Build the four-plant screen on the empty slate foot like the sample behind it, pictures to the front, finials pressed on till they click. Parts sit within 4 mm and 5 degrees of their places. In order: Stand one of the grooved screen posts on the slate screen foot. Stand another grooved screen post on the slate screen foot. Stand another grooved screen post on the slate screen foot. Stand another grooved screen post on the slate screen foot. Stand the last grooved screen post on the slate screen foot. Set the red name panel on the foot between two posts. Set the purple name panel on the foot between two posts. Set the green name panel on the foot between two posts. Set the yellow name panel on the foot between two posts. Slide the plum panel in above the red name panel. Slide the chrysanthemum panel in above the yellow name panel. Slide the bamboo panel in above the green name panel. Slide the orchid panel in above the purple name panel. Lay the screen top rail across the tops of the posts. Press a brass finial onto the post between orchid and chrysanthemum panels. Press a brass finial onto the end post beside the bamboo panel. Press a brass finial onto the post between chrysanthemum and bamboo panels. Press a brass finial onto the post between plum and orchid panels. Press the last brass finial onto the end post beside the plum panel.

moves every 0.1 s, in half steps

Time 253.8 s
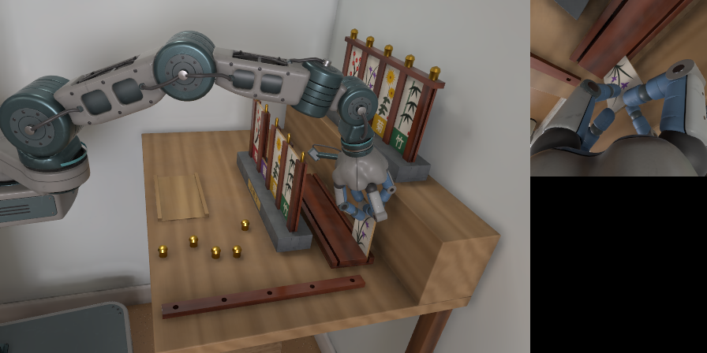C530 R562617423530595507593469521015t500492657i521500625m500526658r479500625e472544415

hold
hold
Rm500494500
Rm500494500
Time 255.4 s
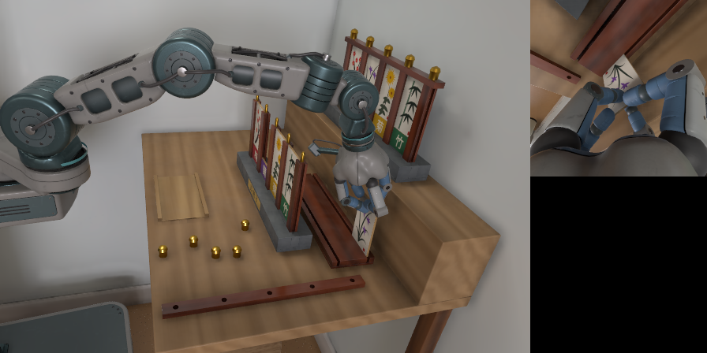C530 R562613423530595508593469521000t500501651i521500625m500519662r479500625e471542415

R474432530500500496500e467462505
R461428548e453452512
R447432562502498496500
R440438572502498496500
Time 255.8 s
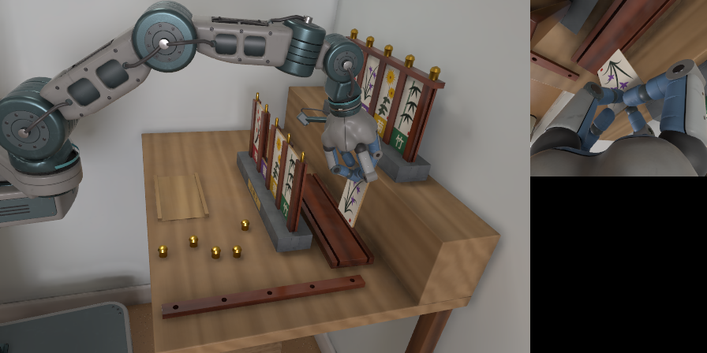C530 R555598432533594508592466521000t500501651i521500625m500519662r479500625e462532417

R436444575502498496500
R436444575502498495500
R438446571
R438444571502500496500
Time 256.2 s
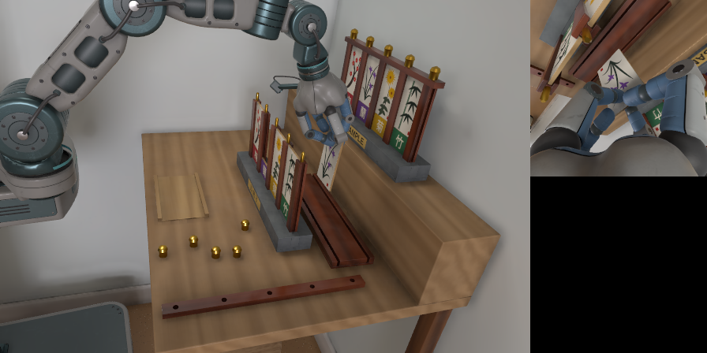C530 R542587448537593510590462522000t500501651i521500625m500519662r479500625e449521422

R439442574502498496500
R437440573502498496500
R438438571502498496500
R441438570
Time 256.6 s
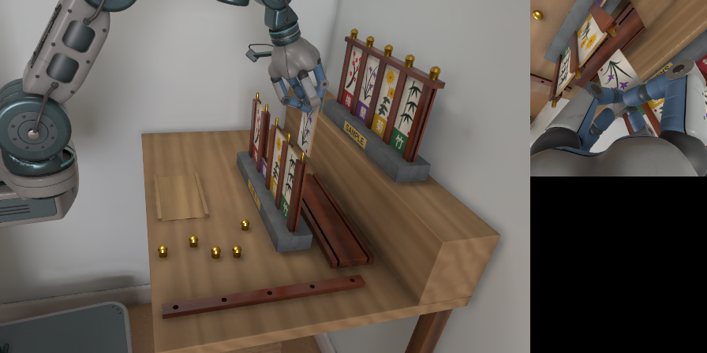C530 R529574463540591511588459522000t500501651i521500625m500519662r479500625e437514426

R441436570501500498500
R440438567501500498500
R441448559
R445462546
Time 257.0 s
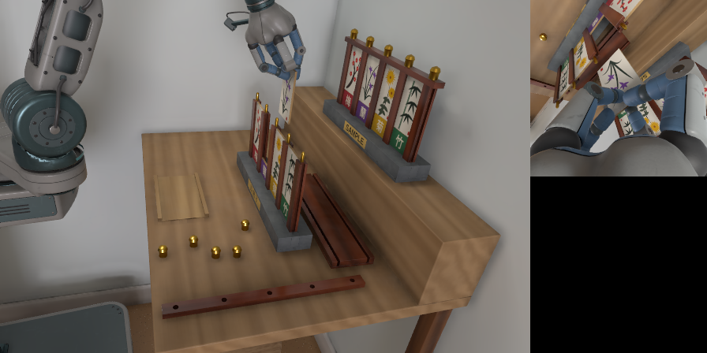C530 R516561477541590512588457522000t500501651i521500625m500519662r479500625e430510430

R458480530500500500500
R472492514
R485498504
hold
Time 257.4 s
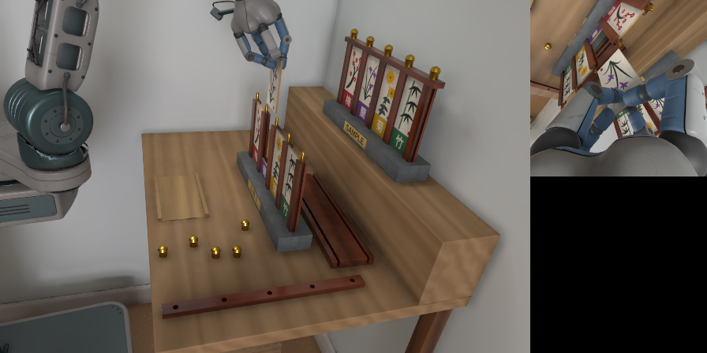C530 R510559481542590512587457522000t500501651i521500625m500519662r479500625e427508431

hold
hold
R502504501499498497500
R502510501e501508498
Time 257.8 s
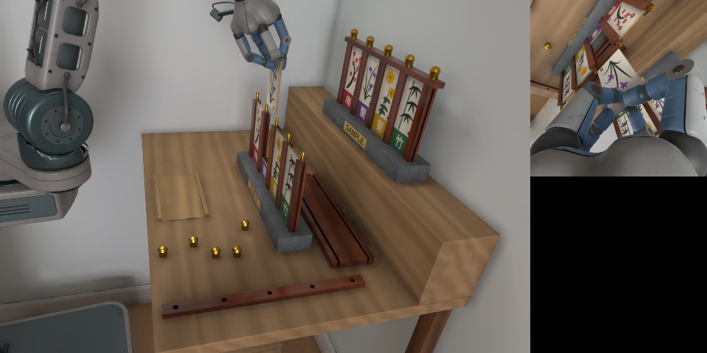C530 R510559481542590512587456523000t500501651i521500625m500519662r479500625e427508431

R502520501499500497500
R501526498
R500526500
R500524500
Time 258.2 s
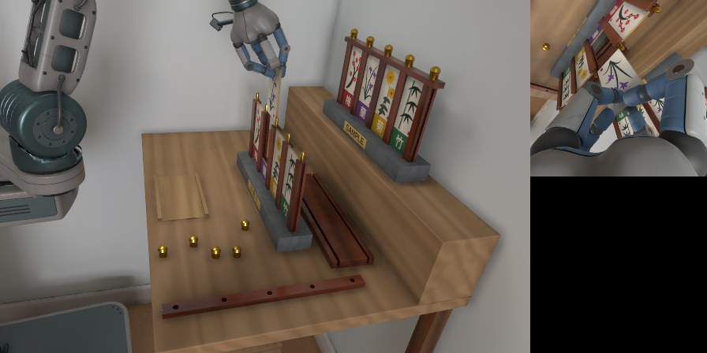C530 R510564481543590511587456523000t500501651i521500625m500519662r479500625e427510430

R501518498
R501514498
R500512500
R500512500
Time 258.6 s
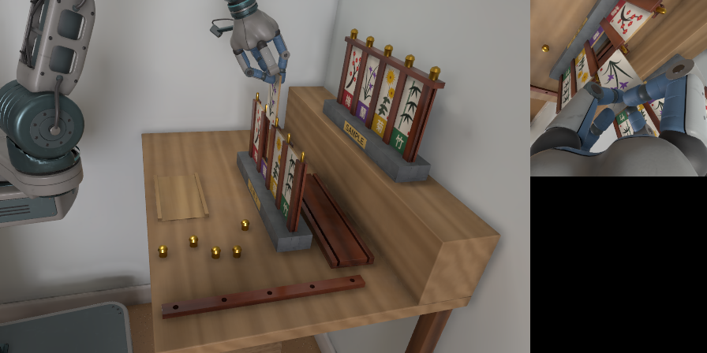C530 R510568481543590511587456523000t500501651i521500625m500519662r479500625e427510429

hold
hold
hold
R498512499
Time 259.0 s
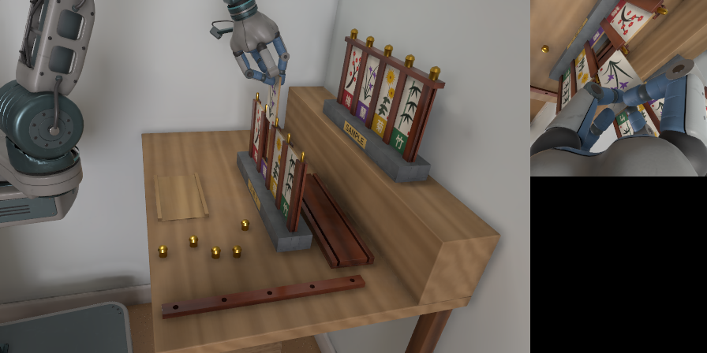C530 R510568481543590512587455523000t500501651i521500625m500519662r479500625e427510429

R497526497
R499550497
R498572499
R500586500
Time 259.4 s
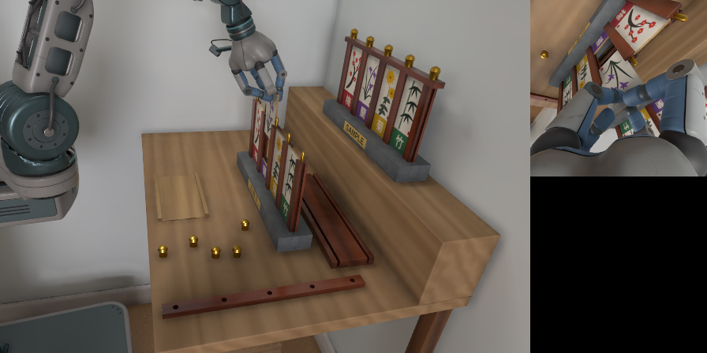C530 R510581480543590511587456523000t500501651i521500625m500519662r479500625e427511429

R500588500
R498578499
R498562499
R498540499
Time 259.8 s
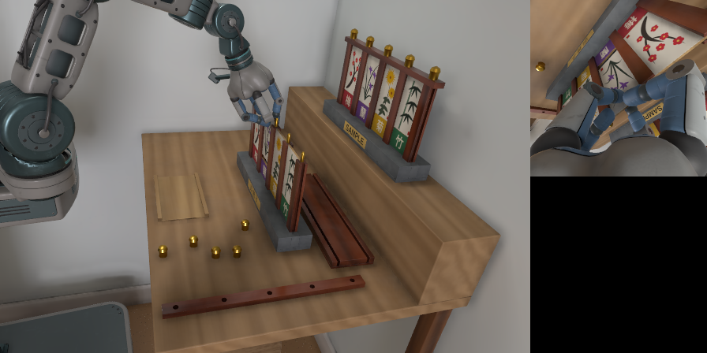C530 R510596480543590511587456523000t500501651i521500625m500519662r479500625e429513431

R500524500
R500510500
hold
hold
hold
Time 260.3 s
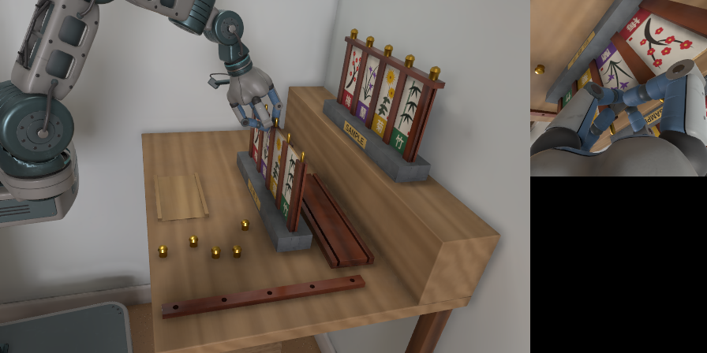C530 R510598480543590511587455523000t500502651i521500625m500519662r479500625e430513431

Rt500490506m500506500
Rt500481510
Rt500477511
Rt500491504m500505499
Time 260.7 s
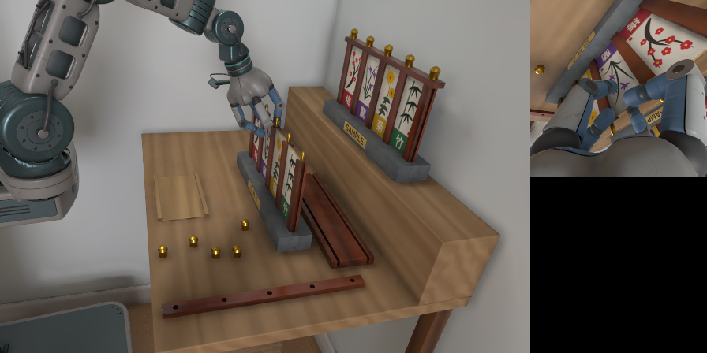C530 R510598480543590511587456523023t500482661i521500625m500524661r479500625e430513431

Rt500505498m500505499
Rt500510496m500505499
Rt500508496m500503499
Rt500504498m500500498
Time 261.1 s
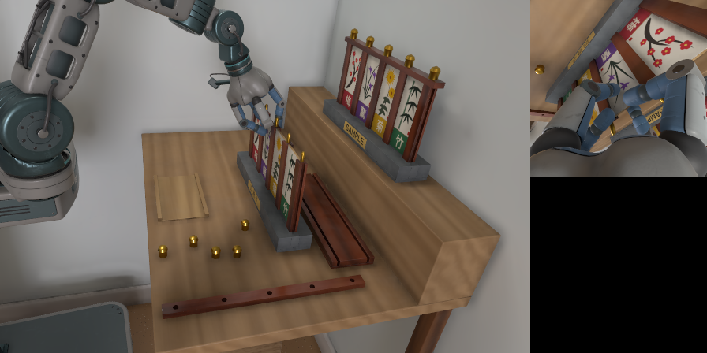C530 R510598480543590511587456523019t500491657i521500625m500529660r479500625e430513431

hold
Rm500498498
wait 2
R500492500
R500484500
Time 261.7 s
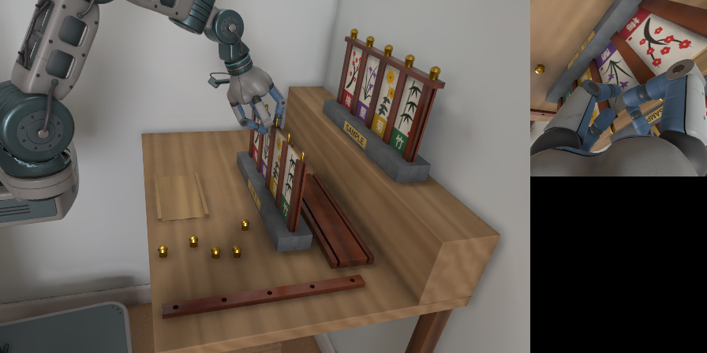C530 R510597480543590512587455523015t500492657i521500625m500526658r479500625e430513431

R497468501
R494454499
R486444496
R481444494
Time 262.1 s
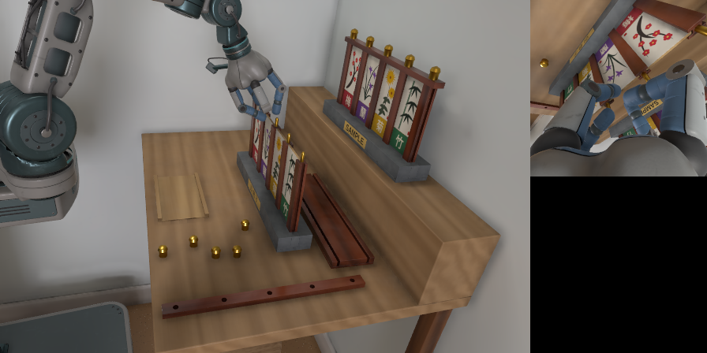C530 R508587480543589512587455522015t500492657i521500625m500526658r479500625e427511429

R480456496
R485470495
R490486498
hold
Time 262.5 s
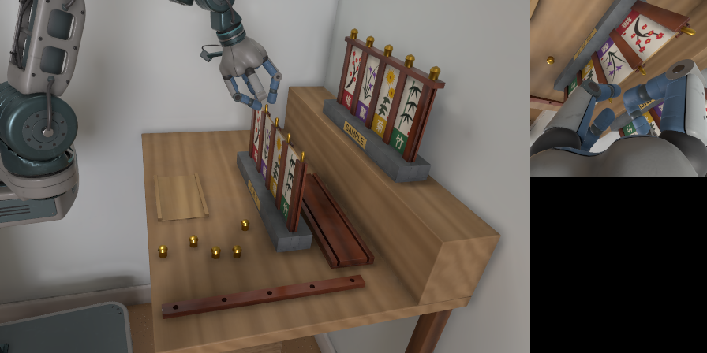C530 R505581479543589512587455523015t500492657i521500625m500526658r479500625e423509426

R500500500
hold
hold
Rt500496502i502500504m500503501r498500504
Rt500475508i515500521m500519505r485500521
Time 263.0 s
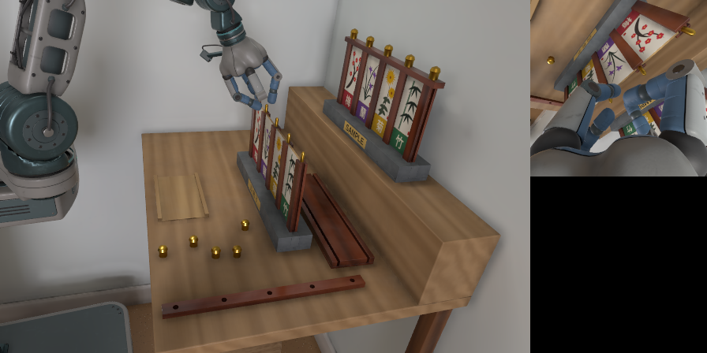C530 R505581479543590511587456523016t500491657i522500626m500527658r479500625e423509426

Rt500449508i542500533m500542505r457500533
Rt500435503i559500529m500553501r440500529
Rt500443495i553500514m500550495r447500514
Rt500462492
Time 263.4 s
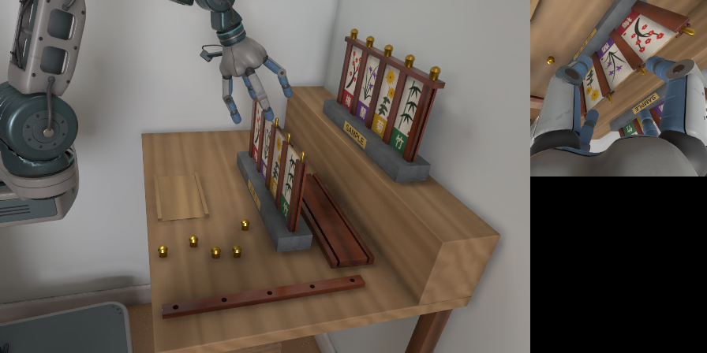C530 R505581479543590511587456523133t500425664i575500660m500577662r425500660e423509426

Ri519500497r481500497
Rt500493497r490500498
hold
R498500495499498502500t500511499i489500499m500489499r511500499
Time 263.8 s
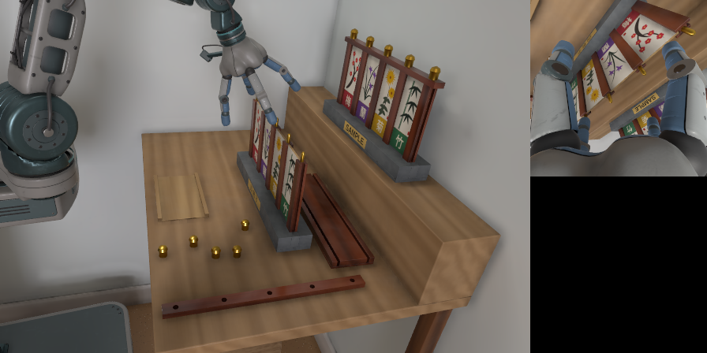C530 R505581479543590511587456523160t500407658i593500658m500593658r407500658e423509426

R497502488496494500500i488500500r512500500
R494504473493486501500t500510499i489500499m500489499r511500499
R492506459488476501500t500511500i490500500m500489500r511500500
R489508445486470502500t500512500i489500500m500487500r511500500
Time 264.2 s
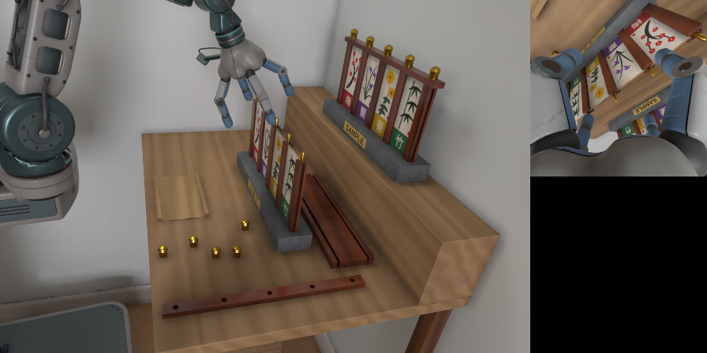C530 R504582474541591511584458533140t500421658i579500658m500579657r421500658e422509423

R490510439483466504500t500512500i488500500m500487500r512500500
R491512437483466504500t500511500i489500500m500488500r511500500
R493514438483466504500t500512500i489500500m500488500r511500500
R493516438485466504500t500512500i488500500m500488500r512500500
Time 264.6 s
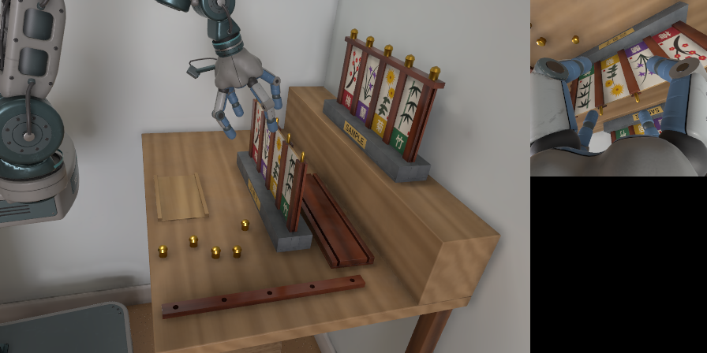C530 R501585461536593510574465558109t500436658i566500658m500564657r434500658e419508417

R496518439485466504500t500511500i489500500m500488500r511500500
R497520442485464504500t500512500i488500500m500488500r512500500
R500522441485464504500t500512500i488500500m500488500r512500500
R502524442485464504500t500512500i488500500m500488500r512500500
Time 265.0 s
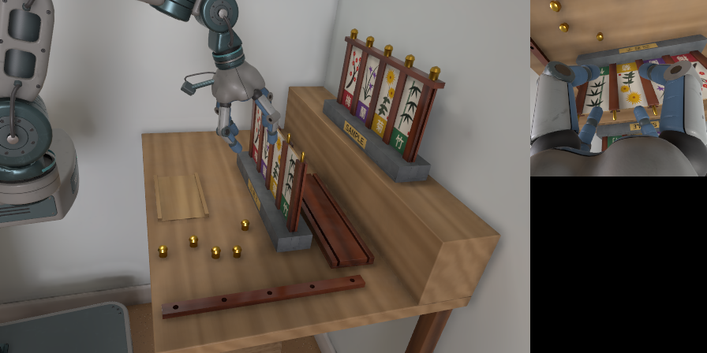C530 R500589449531595509556474579080t500451658i552500658m500550658r448500658e418508413

R504526441487466505500t500513500i488500500m500488500r512500500e505510483
R506528441488464503500t500506500i487500500m500489500r513500500
R506530441488464503500t500506500i494500500m500495500r506500500
R510530443488464503500i494500500m500496500r506500500
